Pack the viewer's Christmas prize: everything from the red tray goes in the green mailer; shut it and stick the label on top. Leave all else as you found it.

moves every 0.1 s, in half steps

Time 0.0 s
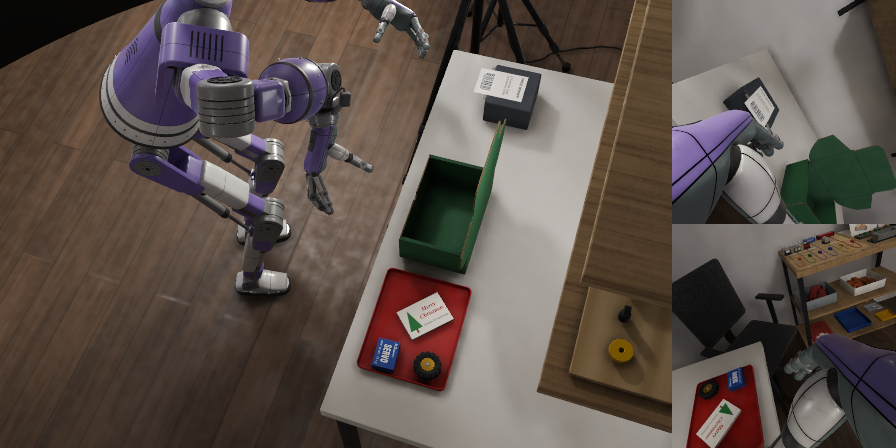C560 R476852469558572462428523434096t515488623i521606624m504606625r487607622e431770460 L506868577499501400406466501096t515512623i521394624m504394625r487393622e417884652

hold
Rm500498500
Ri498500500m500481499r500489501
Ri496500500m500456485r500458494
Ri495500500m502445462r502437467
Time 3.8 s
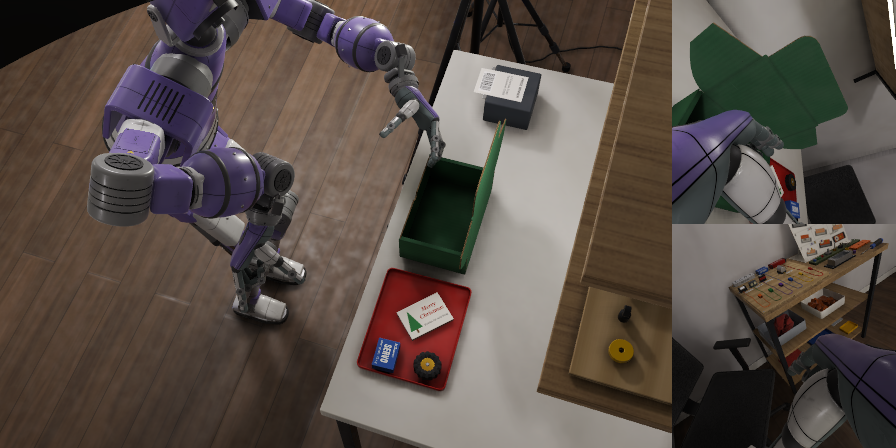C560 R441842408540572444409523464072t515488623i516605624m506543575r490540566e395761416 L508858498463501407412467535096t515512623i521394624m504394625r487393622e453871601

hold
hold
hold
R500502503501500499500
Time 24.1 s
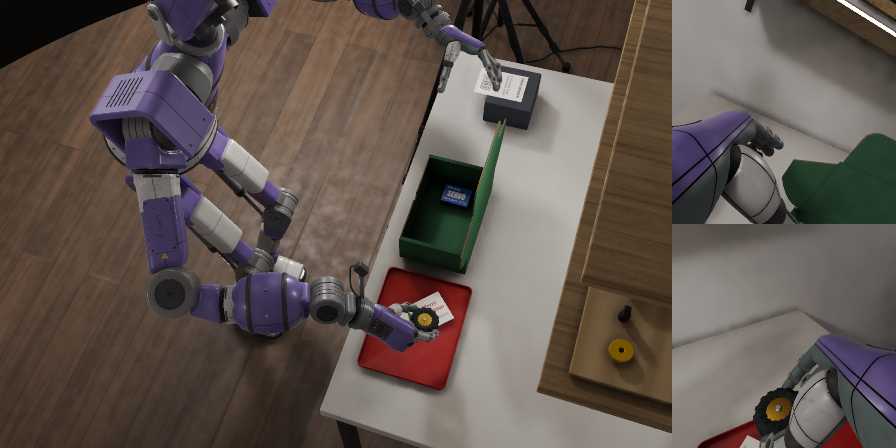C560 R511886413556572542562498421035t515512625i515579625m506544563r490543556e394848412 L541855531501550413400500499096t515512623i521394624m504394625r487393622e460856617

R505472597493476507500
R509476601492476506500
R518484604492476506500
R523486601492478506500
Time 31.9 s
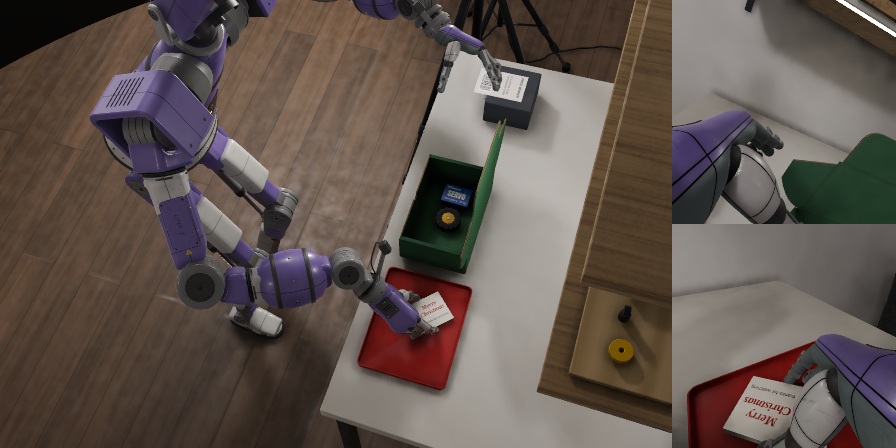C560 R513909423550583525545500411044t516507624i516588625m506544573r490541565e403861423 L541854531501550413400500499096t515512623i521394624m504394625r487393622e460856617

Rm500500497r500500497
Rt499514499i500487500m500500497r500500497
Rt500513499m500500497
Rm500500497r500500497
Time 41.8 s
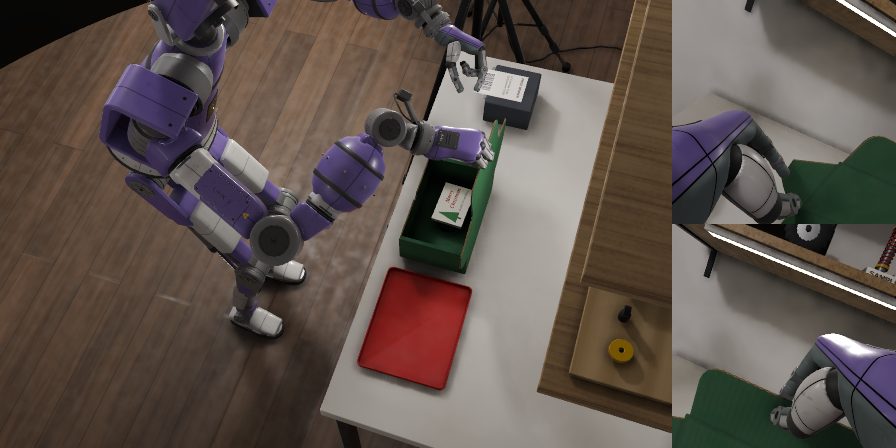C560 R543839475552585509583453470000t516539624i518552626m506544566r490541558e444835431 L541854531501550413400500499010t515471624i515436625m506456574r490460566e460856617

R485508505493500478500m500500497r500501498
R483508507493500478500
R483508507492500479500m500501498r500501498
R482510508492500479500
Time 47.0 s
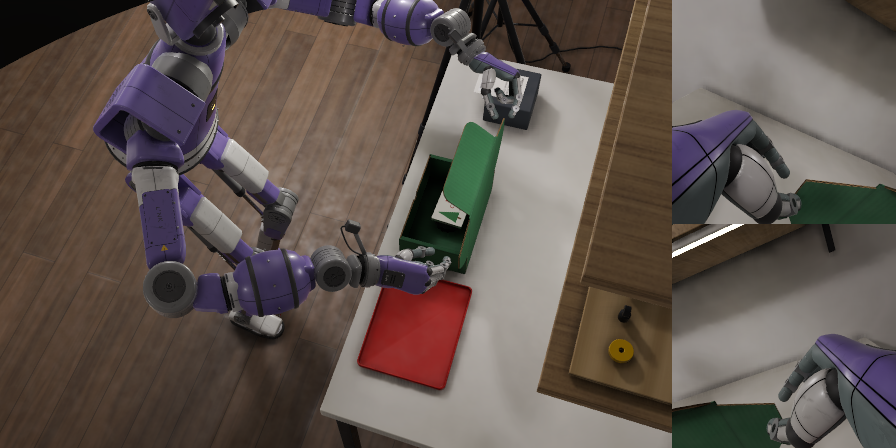C560 R520860431559553561576489436011t515529624i515565625m506543574r490540566e398830405 L560867521501550413400500499010t515471624i515436625m506456574r490460566e471859600

R556552488522496514500
R543536490516498509500
R524522494509500505500
hold
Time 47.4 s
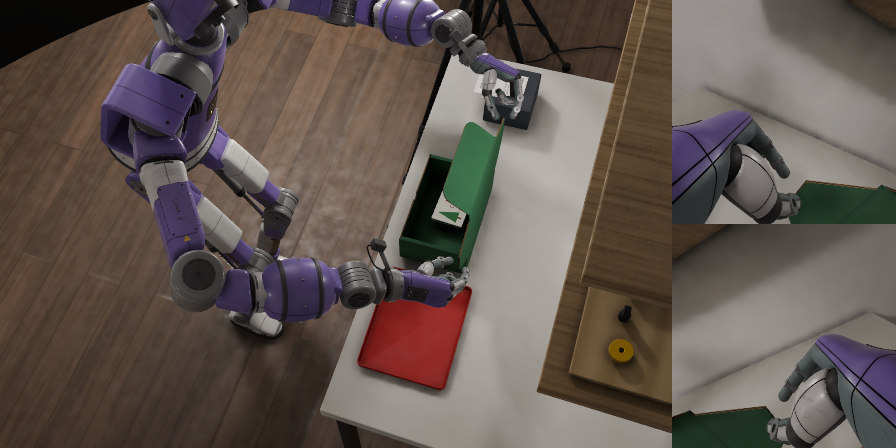C560 R528867429555549567577499437011t515529624i515565625m506543574r490540566e411825406 L560867521501550413400500499010t515471624i515436625m506456574r490460566e472859599

hold
hold
hold
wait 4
R504502511t500504500i500496500 L498500490t500494500i500504500
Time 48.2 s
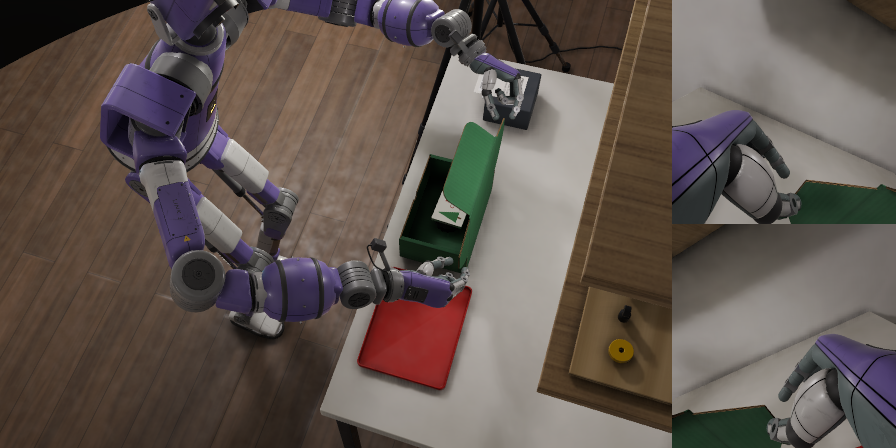C560 R528867429555550567577499437011t515529624i515565625m506543574r490540566e411825406 L560867521501550413400500499010t515471624i515436625m506456574r490460566e471859600

R508502521 L496500480
R510500525i500496500 L493500475i500504500
R510498525501500501500t500503500i500495500 L493500472t500495500i500504500
R510500522t500503500 L494500473t500496500i500504500
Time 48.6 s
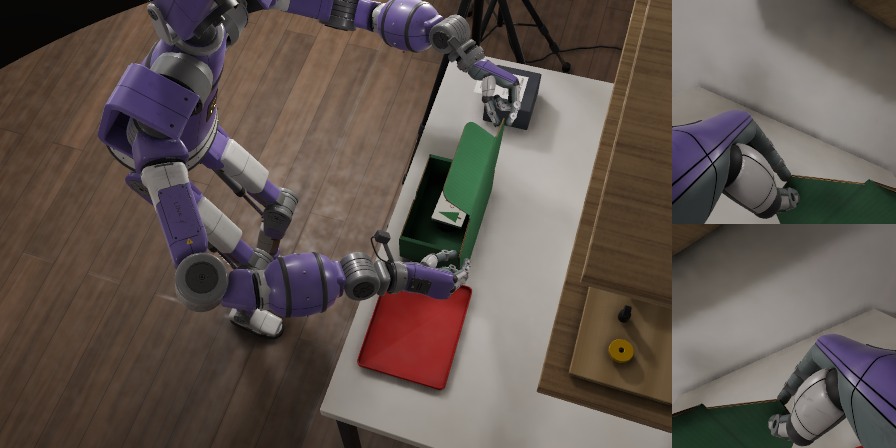C560 R530867434555550567577500437004t515533624i516561625m506543574r490540566e412830408 L559867516501550413400500499002t515465624i516440625m506456574r490460566e472860597

R508500518t500503500i500495500 L494500479t500496500i501504500
R505500512t500503500i501495500 L496500486t500496500i501505500
Rt500503500i501495500 Lt500496500
R500500503t500503500i501495500 L500500497i500505500
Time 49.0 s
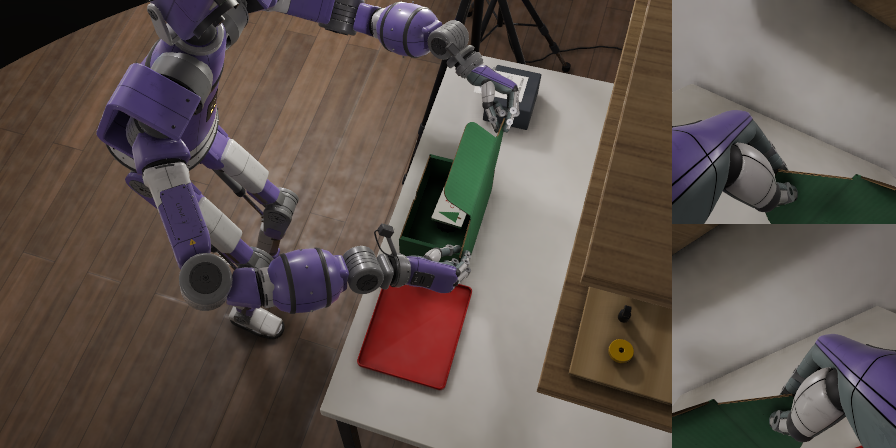C560 R531867437555550567577500437000t515536624i516555626m506543574r490540566e413832409 L558867513501550413400500499000t515461625i516444626m506456574r490460566e472861595

Rt500504500 L500500497t501495498i501505498m500500499r500500499
Ri500499499 Lt502490496i502511495m500500497r500500497
Rt501503499i501494498 Lt502485494i503515493
R501500501t501509497i502488496m500500497r500500498 Lm500500497r500500497
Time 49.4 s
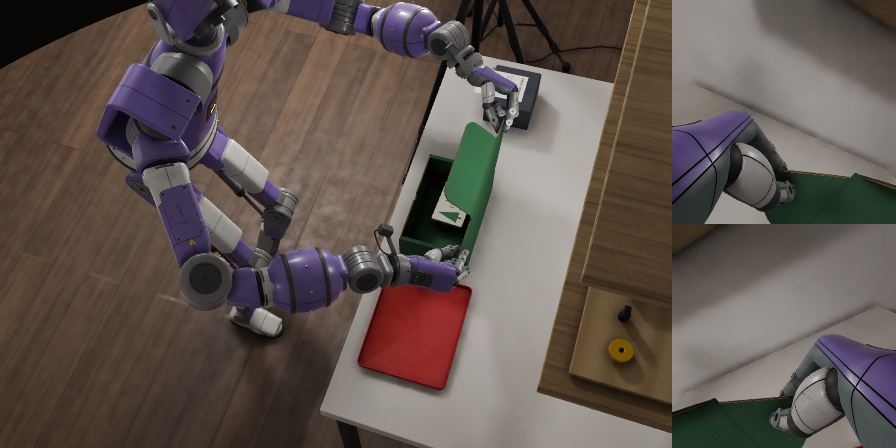C560 R531867437555550567577500437000t515537625i517552626m506543574r490540566e413832409 L558867513501550413400500499000t515459624i517446625m506456572r490459564e472861595

Rt502516494i503485494r500500497 Li502515494m500500497r500500497
Rt502518493m500500497 Lm500500497
Rm500500497r500500497 Lm500500497r500500497
Rt501515494m500500497r500500497
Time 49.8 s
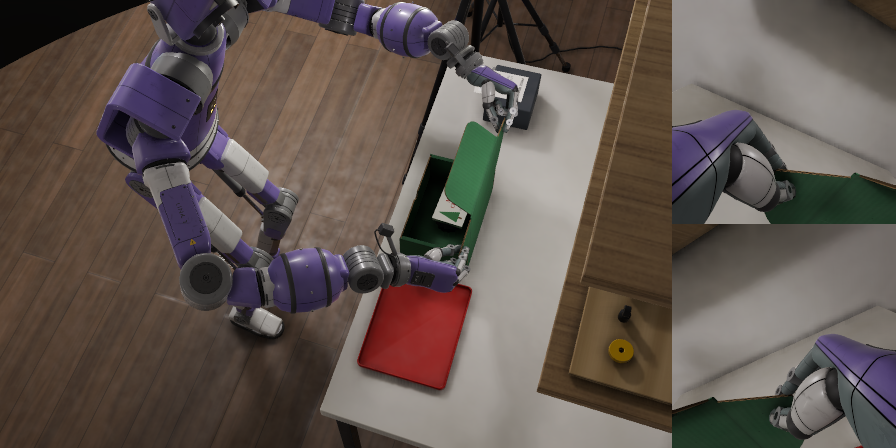C560 R531867437555550567577500437000t516539624i522551626m506543571r490540562e413832409 L558867513501550413400500499000t514458624i516446625m506456568r490459561e472861595

R499500501500504500500i498486493m500500497 L499500499500496500500m500500497r500499497
R496500504499512501500i497485493m500500497r500500497 L496500499500488500500
R495502506500518500500 L491500498500482500500
R495500506499520499500t502514495i493485493m500500497r500501497 L490500499500480500500t504487495m500500497r500499498
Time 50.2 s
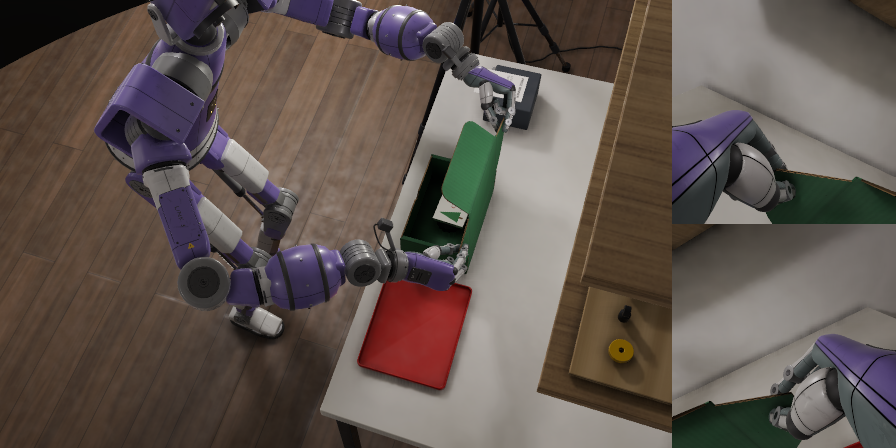C560 R531867438560550563572501431000t517539624i527549625m506543567r490541559e411838410 L557867513507550414400500492000t514458624i516446625m506456566r490458558e470863594

R494500510500524500500e490542515 L489502498500478500500
R489500512500530500500t504514495m500500497 L486502495500470500500
R485502514500534500500t507514495i501486494m500501498r500501499 L481500497500466500500
R482504514500532500500 L477500496500468500500
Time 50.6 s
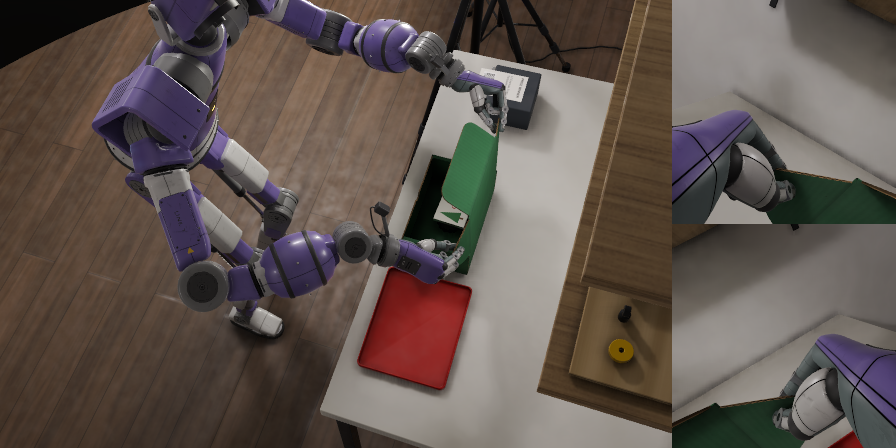C560 R529867439571551549556501417000t513539623i517551625m507544564r490542557e409847414 L555867513525550417404500472000t514458624i516445625m506456563r490458556e463871588

R481502518499530499500 L474500496500470500500
R482502524499526499500 L471500493500474500500e462528458
R482502527501524499500 L470500492499476499500e463522460
R483504531500522500500 L469500486500476500500e465520458
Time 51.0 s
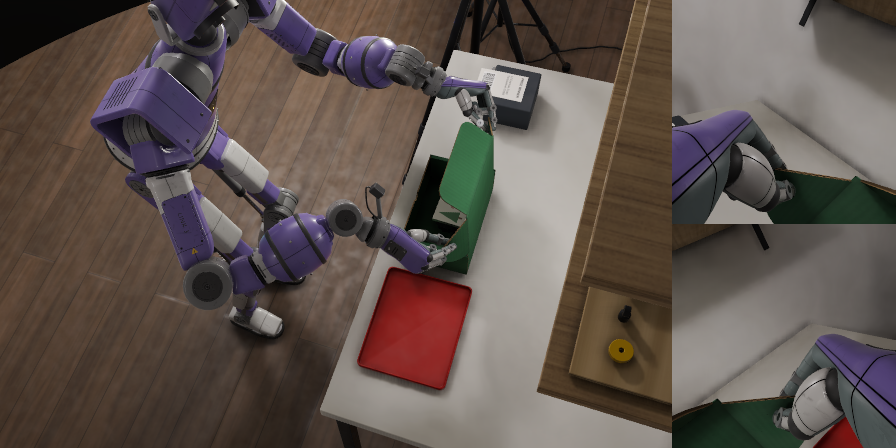C560 R525867442580550533538500407000t513540623i517551625m506544563r490542556e409855420 L550867513541550424412501453000t514457623i516445626m506456563r490458556e454877579

R485504535500522500500t509514495i503486494m500501499r500501499 L468502482499476501500e474516463
R487504536500522500500 L469500478499478501500e483510471
R490504539501522501500 L469502475500478500500e490506472
R495502541501522501500t505513495i500484493 L473500471500478500500e495504472
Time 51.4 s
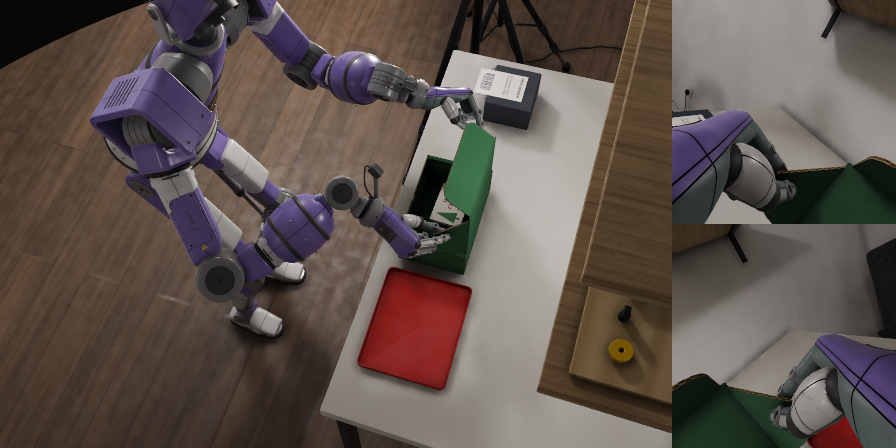C560 R522867448585550518521500402000t517540623i520553626m506545562r490543555e413861428 L544867510554550432422500438000t515458623i516445625m506456563r490458556e450880573

R501502541500520500500 L477500469500480500500e501500469
R504502538500518500500 L482500469500482500500e504498469
R505504534499512501500i502485494 L487500470500488500500e507498471
R507504528499506501500 L491500474500492500500e510496482
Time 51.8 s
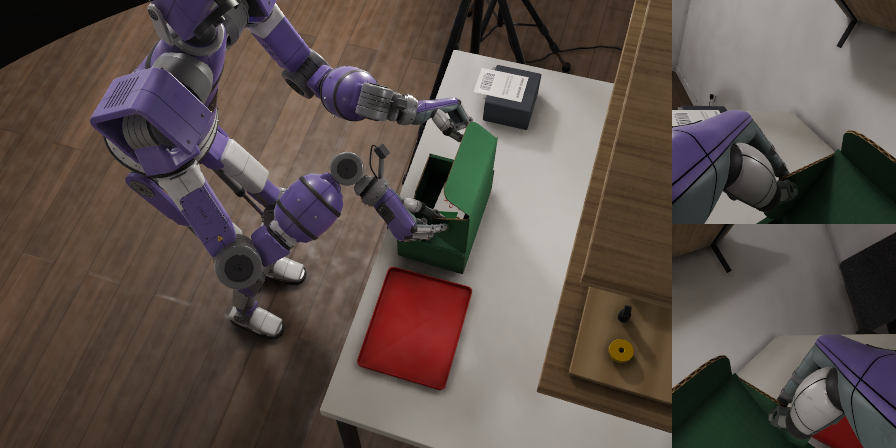C560 R523867454587549506507500400000t518539624i516553626m506545562r490543555e420866437 L540867505563550440431500428000t516459624i516445625m506456563r490458556e450880566

R503506524500502500500 L489502482499496499500e504498496
R489516522500500494500 L481512494498500493500e484506512
R474528520498498490500t501513495 L469524502496502489500t499486495m500499499r500499500e465514525
R470534519496496489500 L466530505495502488500
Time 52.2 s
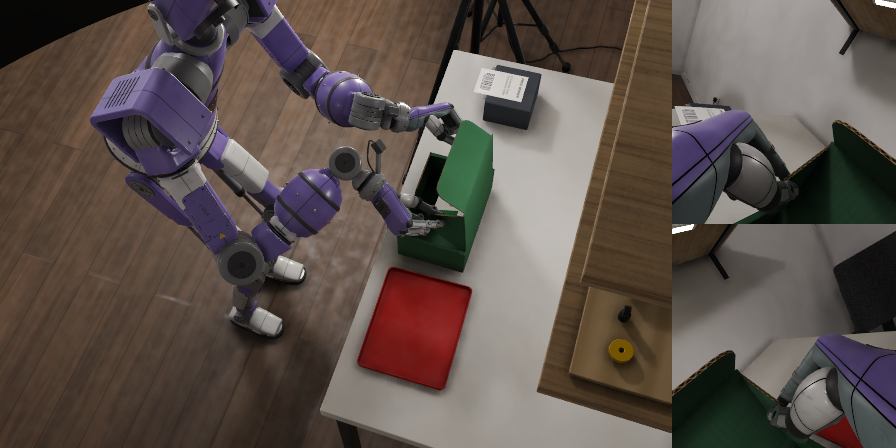C560 R520869457589545503504498400000t519539624i516554626m506545562r490543555e418868439 L537869504567546442433502426000t517459624i516445626m506456563r490457556e447881568

R474536517495496488500 L470532503495504488500
R475542516496498486500 L473536503493504486500
R477546514496496486500t499513495i503483493 L475540504493502483500
R481546513495496485500e470512500 L478542504495502485500
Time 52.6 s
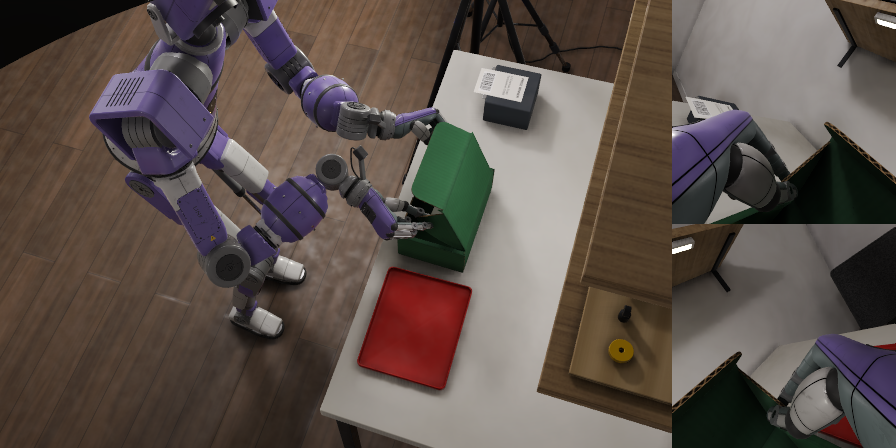C560 R514875459594535501504493400000t519539623i516554626m506545562r490543555e410872440 L531875507572535440434507425000t515460624i516444626m507455562r490457556e438883574

R484548510495496485500e476508500 L482544503495502485500
R486546504495496488500 L488542505495502488500
R489536501497498492500 L490532505496504489500
R493524502
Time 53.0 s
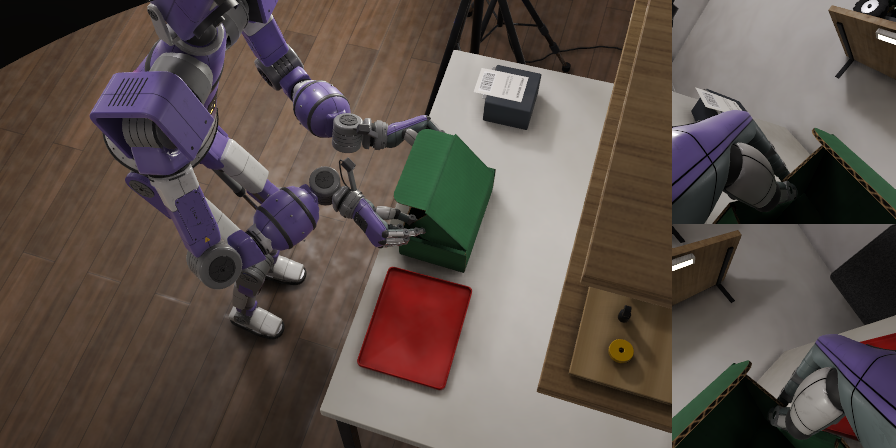C560 R511882460597524500503489401000t519539624i516553626m506545562r490543555e405873440 L528883508575525438435511425000t515460624i516445626m507455562r490457556e432884578

Rt498513495i503483493 L499506499
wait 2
Lt501491497i502510496
L500502500t500499500i500502500
L499502501t500501500i500499500
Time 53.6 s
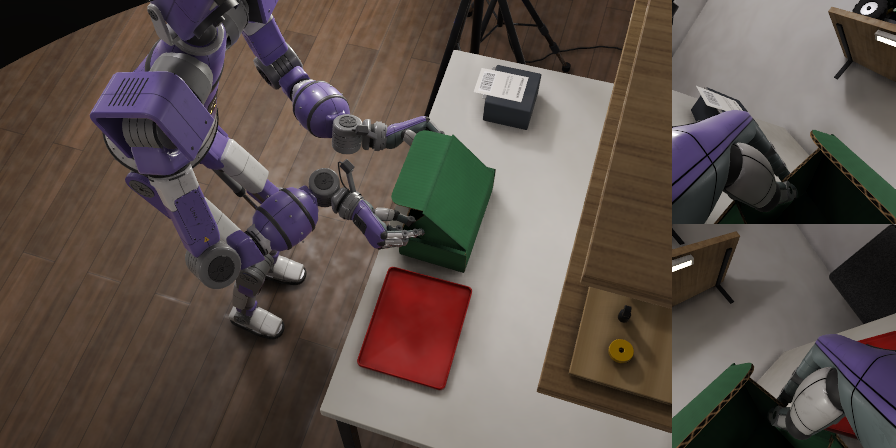C560 R511883460597524500503489401000t518539624i517553626m506545562r490543555e405874441 L528883509575524438434512426000t515460624i516444626m507455562r490457556e432884579

Rt497513495 L495502506501502501500t500501500i500499500
L478504518509506502500t500502499i500498499e492496539
L462506531516512503500t500503500e486490565
L470496534522518506500t500508500i499494499m500501503r500501503
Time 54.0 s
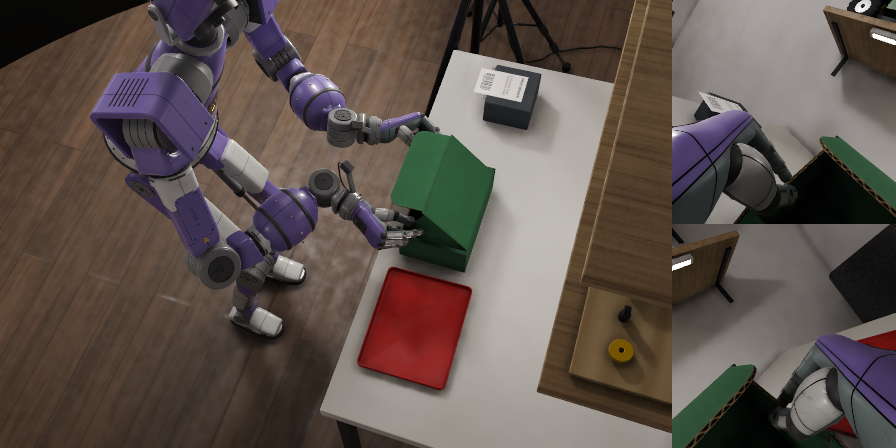C560 R511883460597524500503489401000t517539624i517553626m506545562r490543555e405874441 L523884512571529436431515430000t515463624i516442625m507455562r490457556e430883586

L491482532524522506500t500514500i499488500m500501504r500501505
L509472526527524505500t500517500i499484500m500501508r500501505
L520468523527524505500t500515500i500486500r500501505
Rt497513495i503483493 L523466523529524507500i500492500r500501504
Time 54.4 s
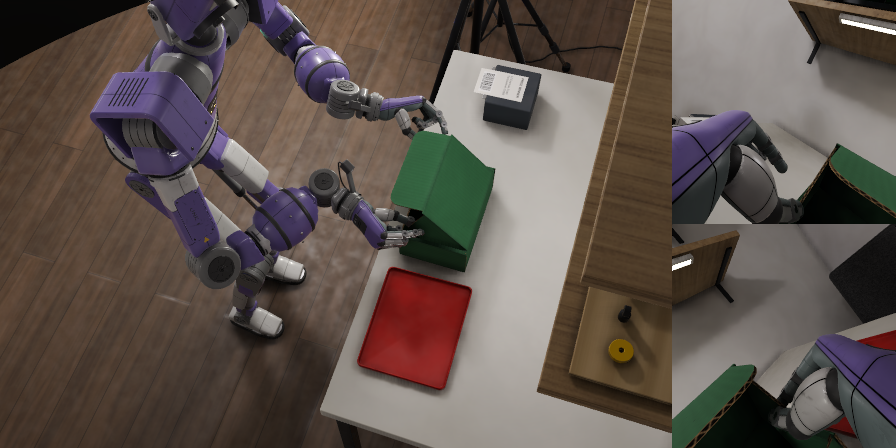C560 R511883460597524500503489401000t517539624i517553626m506545562r490543555e405874441 L523880517560543432421523444020t515477624i515428625m507456569r490458561e437877601

L521464521529522507500m500500504r500502504
L519462517527522505500
L518462510527524505500e568438547
L516460500529524507500e572438534
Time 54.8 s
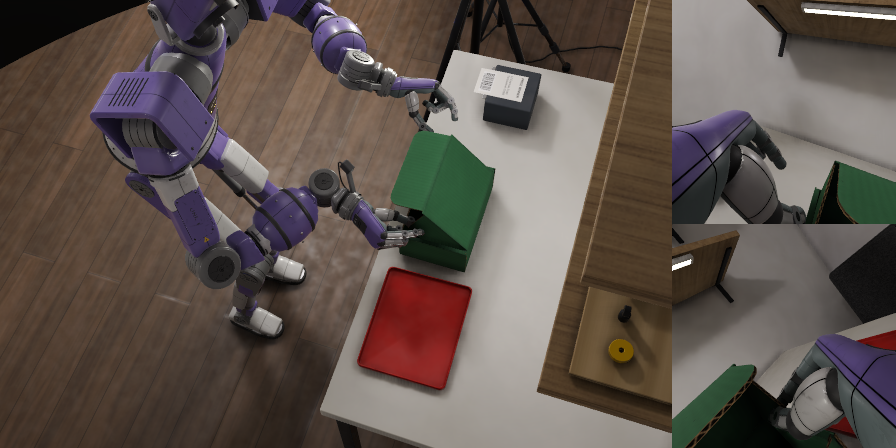C560 R511883460597524500503489401000t517539624i517553626m506545562r490543555e405874441 L527872522545561435411531467029t515483624i515423625m507457574r490460566e452865612

Rt496513495 L514456491529524507500m500500501e569442518
L509454481527522505500e565448502
L507454477526522507500e563454492
L505456473527524508500e561458482
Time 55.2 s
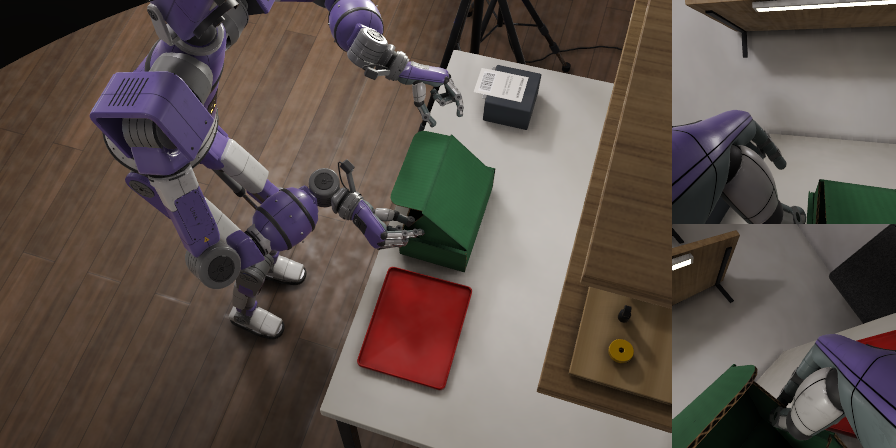C560 R511883460597524500503489401000t517539624i517553626m506545562r490543555e405874441 L529863518532575442406532489029t515484624i515423625m507457574r490460566e466854613

L505460470529524507500e559462475
L502464464527524505500e556464467
R501502501500498500500 L495474461526522507500
L493482457527522505500
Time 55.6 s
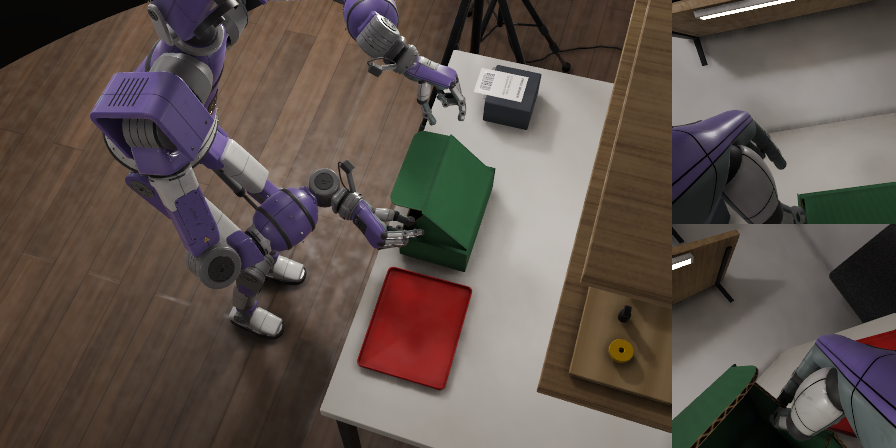C560 R511883460597524501504489401000t516538624i517553626m506545562r490543555e405874441 L528856511519587455405527512029t515484624i515423625m507457574r490460566e478847606

L490490451529524507500
L487498446529524507500
L485502444527522505500
Rt495513495i503482493 L485504444527522505500
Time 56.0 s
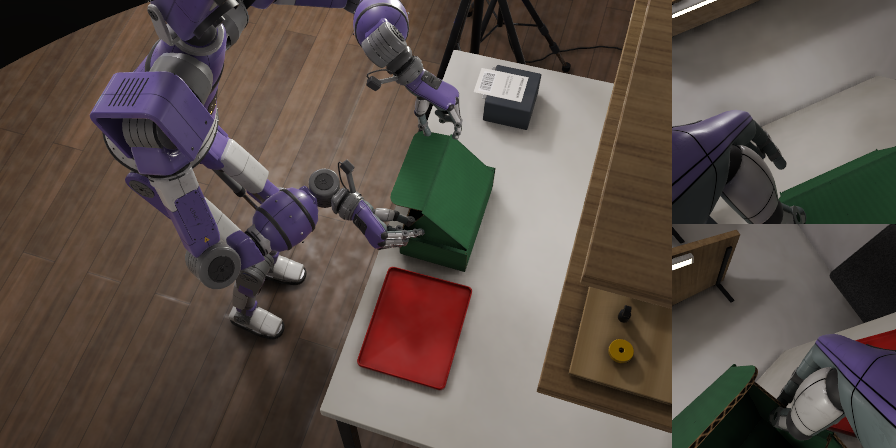C560 R511883460597524501504489401000t517538624i517553626m506545562r490543555e405874440 L524855501509596473408518534029t515484624i515423625m507457574r490460566e487843592

L484502443527522505500
L484502443526522507500
L485506444526522507500
L487520451523520504500e515480444
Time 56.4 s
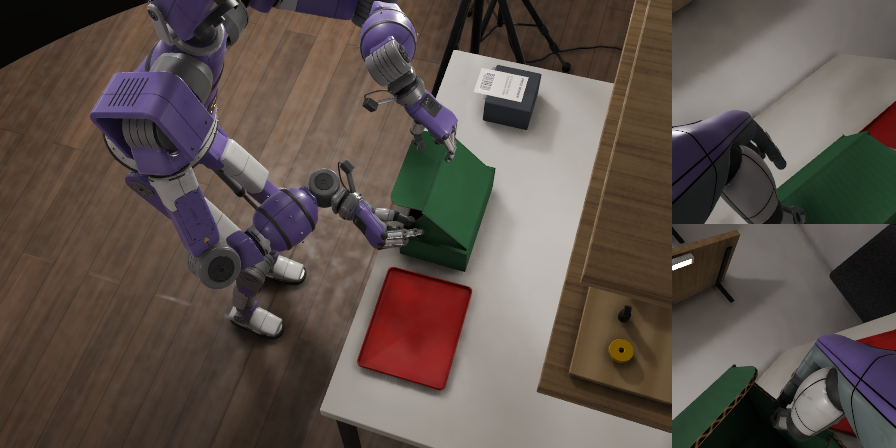C560 R511883460597524501504489401000t516538624i517552626m506545562r490543555e405874441 L520856489502600492415505552029t515484624i515423625m507457574r490460566e493838576

L491536462516514503500
L496546475
L499544489
L503526497
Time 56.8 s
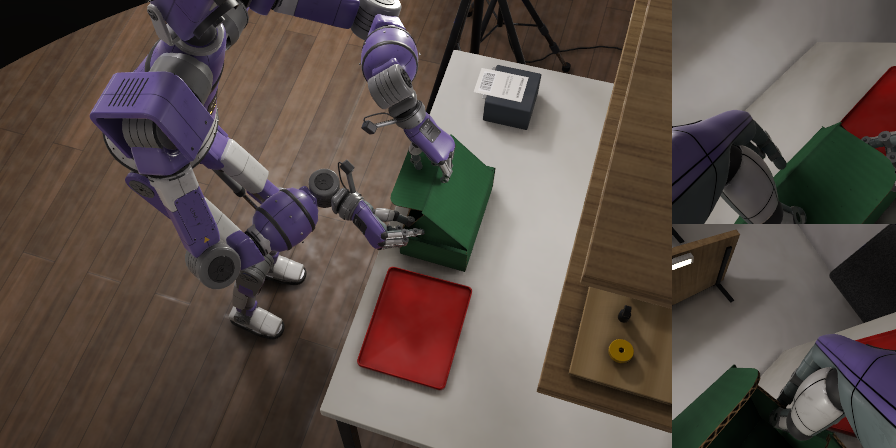C560 R511883460597524501504489401000t516538624i517552626m506545562r490543555e405874441 L519865483500600500418500557030t514484624i515423625m507457574r490460566e492839570

R501502501 L501510501500500500500
L500502500
Lt501499500
Rt496511496i502487495
Rt499504499i501495499
R500502497t500499500i500501500
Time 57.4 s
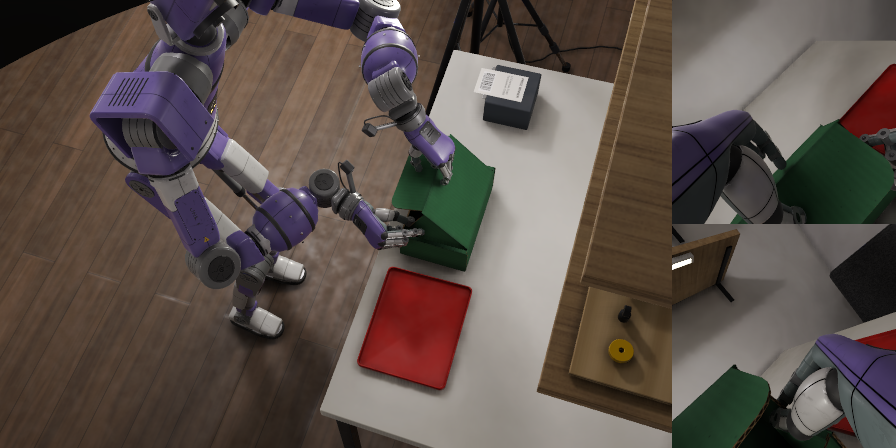C560 R511883460597524501504489401000t516538624i517553626m506545562r490543555e405874441 L519866483500600500418500557029t515484624i515423625m507457574r490460566e492840570

R498502496t500499500i500501500
R493498499499498501500t500498500i500502500
R471486509500492506500t500498500i500502500
R454476513501486511500t499495500i499507500m500500502r500499502 Lt501499500
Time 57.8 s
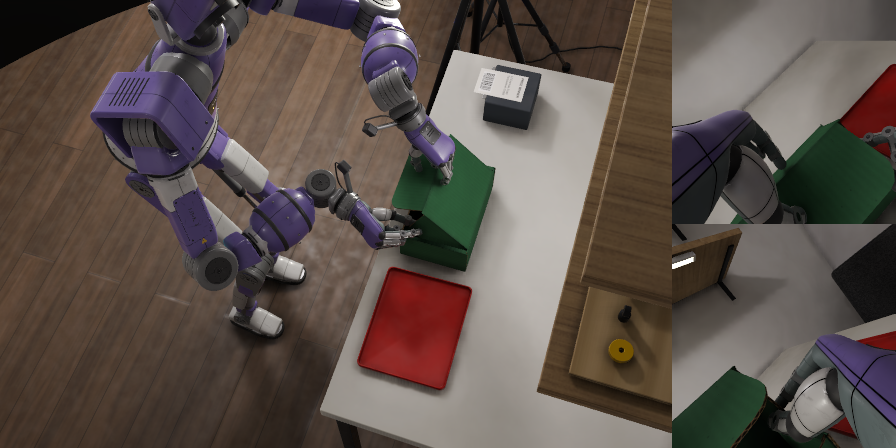C560 R508882461596526504507489401000t516535624i517555626m506545562r490543555e402873439 L519866484500600500418500557030t515484624i515423625m507457574r490460566e492840570

R463478491501478517500t499489500i498514500m500497504r500499505e466464438
R484484464500472521500t499488500i498514500m500498507r500499505
R511490443501470523500t499493500m500499504r500499505
R533494433501468523500t500498500m500500503r500499505
